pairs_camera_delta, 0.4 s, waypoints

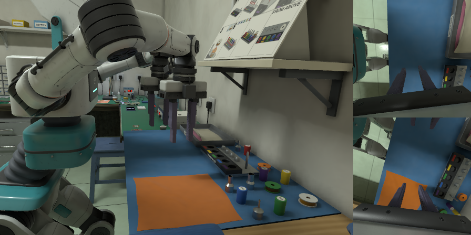R 14 59 685, -4 98 21, 91 -5 42, 43. L -66 18 859, -4 98 22, 91 -5 42, 43. Base. Camera 326, 4 -98 -21

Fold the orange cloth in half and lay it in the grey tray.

R: position x=+0 y=+0 z=+1 rotation rx=+0.2 ry=+0.1 rz=-0.1 | L: position x=+0 y=+0 z=-1 rotation rx=+0.0 ry=+0.0 rz=-0.1 | base forward=+0 left=+0 turn_left=-12.3
